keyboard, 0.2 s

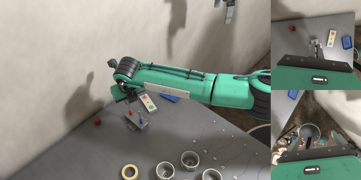R 269 519 838, 0 100 0, -7 0 100, 110. L -105 696 587, -13 95 27, 91 0 43, 5. Camera 818, -8 73 67, 99 11 0

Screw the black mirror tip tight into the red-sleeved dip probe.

L> e1 x5
